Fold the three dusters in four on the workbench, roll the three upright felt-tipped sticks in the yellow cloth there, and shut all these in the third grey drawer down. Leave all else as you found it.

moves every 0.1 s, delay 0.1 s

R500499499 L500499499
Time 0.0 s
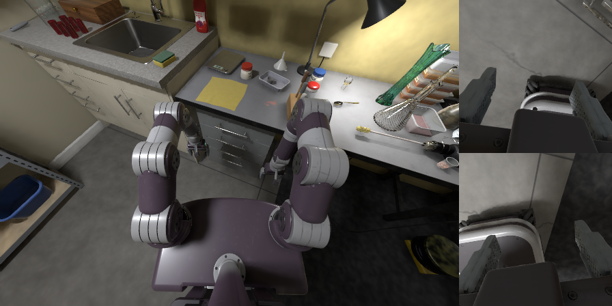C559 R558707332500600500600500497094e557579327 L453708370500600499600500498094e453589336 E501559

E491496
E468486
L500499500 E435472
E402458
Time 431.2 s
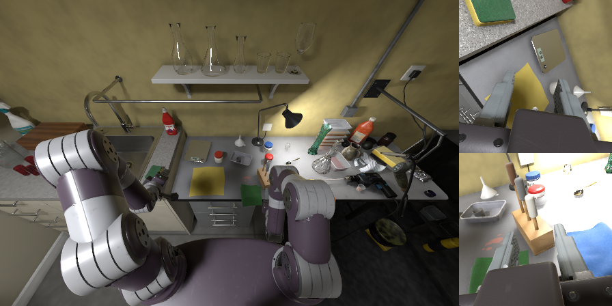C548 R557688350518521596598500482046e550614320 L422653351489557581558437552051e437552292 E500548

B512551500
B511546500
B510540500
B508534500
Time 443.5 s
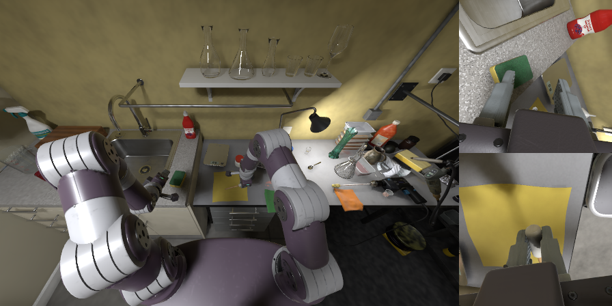C548 R519696363496599513517513402017e529577324 L422654351489557581558437552051e434553292 E500548

R490512500497502504500
R487514501497503505500
R486516501497504506500
R486517501497504507500
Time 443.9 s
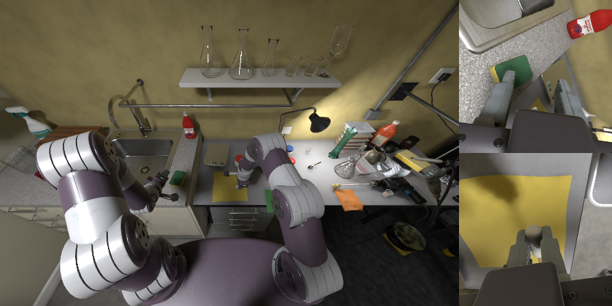C548 R515702363491599509513510401017e528583327 L422654351489557581558437552051e434553293 E500548

R486516501497504507500
R486515501497504506500
R486515501496504506500
R487515501497503506500
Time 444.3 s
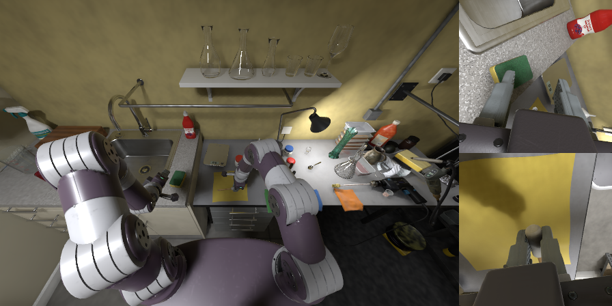C548 R508709364482598504506505400017e527591329 L422654351489557581558437552051e434553292 E500548

R489513501498503505500
R491509500498502504500
R494506500499501503500
hold
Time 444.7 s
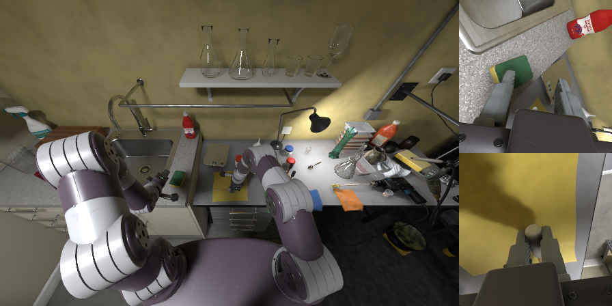C548 R503715364475597500501501400017e526599331 L422654350489557581558437552051e434553292 E500548

R500500499500501501500
hold
hold
hold
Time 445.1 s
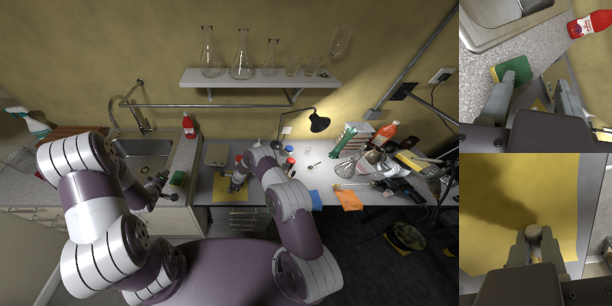C548 R502716365474597500500500400017e526600331 L422654351489557581558437552051e434553292 E500548

hold
R502499499
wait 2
R501500499
R504501499
R508502499
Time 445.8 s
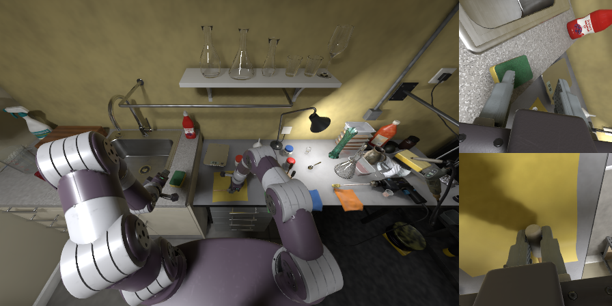C548 R503716365474597500500500400017e526600331 L422654351489557581558437552051e434553292 E500548

R508503500
R506504500
R504505499
R502505499
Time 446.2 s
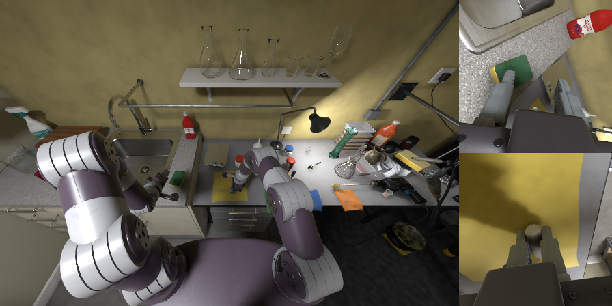C548 R505718365474596500500500400017e528602332 L422654351489557581558437552051e434553292 E500548

R501503499
hold
hold
hold
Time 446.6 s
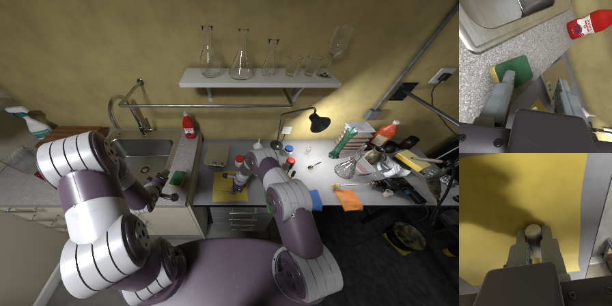C548 R506720365474597500500500400017e528603332 L422654350489557581558437552051e434553292 E500548

R501502499
R501504499
hold
hold
hold
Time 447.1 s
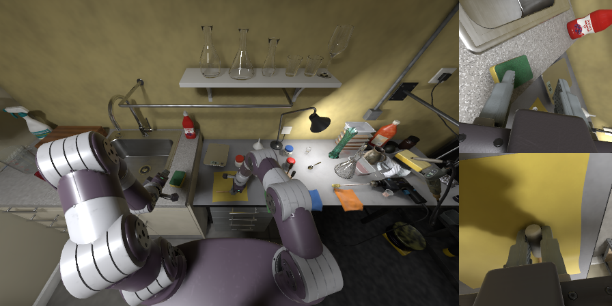C548 R506721365474597500500500400017e528604332 L422654351489557581558437552051e434553292 E500548

R500499499500500500515
R500499499500500500508
hold
hold
hold
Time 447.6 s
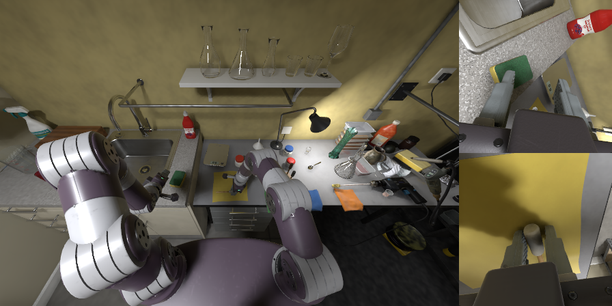C548 R506721365474597500500500400025e528604332 L422654351489557581558437552051e434553292 E500548

hold
hold
R501486499500499499500
R503473499501498497503
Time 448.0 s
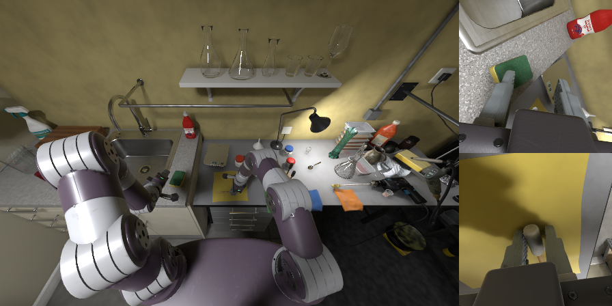C548 R506720364474597500500500400025e528604332 L422654350489557581558437552051e434553292 E500548

R506470499504497494500
R511471498506495492500
R518473497506493491500
R523474497506493490500
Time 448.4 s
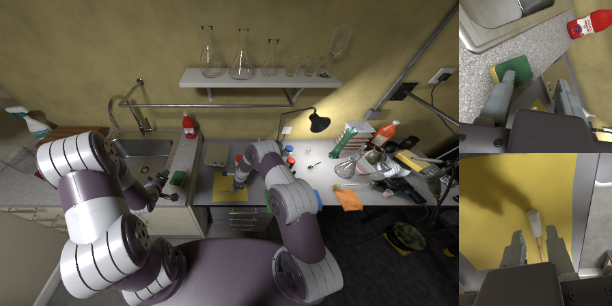C548 R509708364483598505507506400028e527592329 L422654351489557581558437552051e434553292 E500548

R529476496507494489500
R532479494507494490503
R523484495506495494500
R512489497505496498500
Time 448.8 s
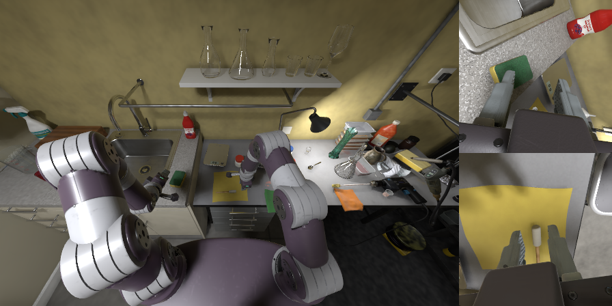C548 R521698362496599514518515403031e529579325 L422654351489557581558437552051e434553292 E500548

R510490498507495499500
R512489498509494500500
R514487498511493500500
R516486498512492499503
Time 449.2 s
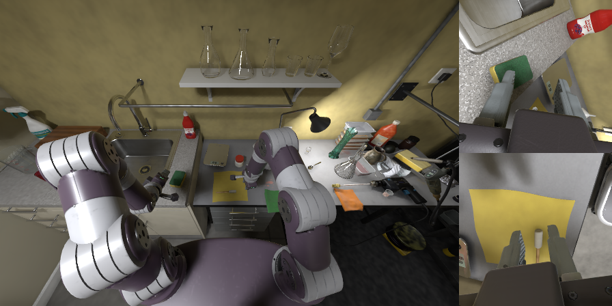C548 R525694362495597526526526407031e532574322 L422654351489557581558437552051e434553292 E500548

R518486499512492497500
R518487499512493496500
R518488499512494496500
R518489499512494496500
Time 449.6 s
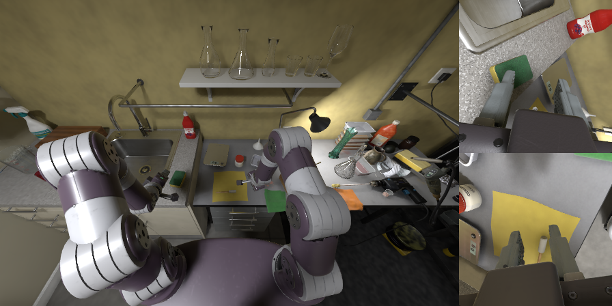C548 R532688362495590542537541417034e537569318 L422654351489557581558437552051e434553293 E500548

R518490499512494495500
R519490499512494494500
R520491500511494493500
R520492500511495492500
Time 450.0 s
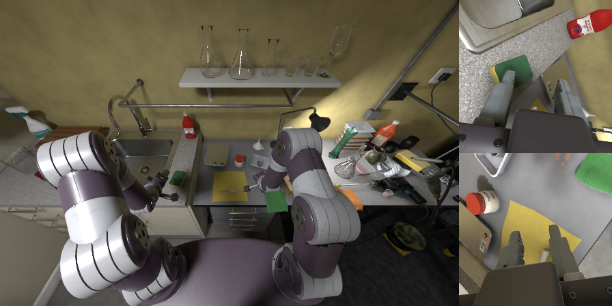C548 R540684361497582557549551429034e542568316 L422654351489557581558437552051e434553293 E500548

R520494500511496492500
R520494501511496491503
R521495501510496490500
R522496500509497490500
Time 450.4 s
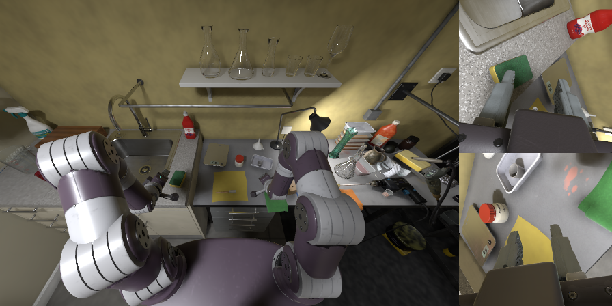C548 R549681362502572570561554442037e547570315 L422654351489557581558437552051e434553293 E500548

R522498501509497489500
R522498502509497489500
R522498501509497488500
R523499501508496487500
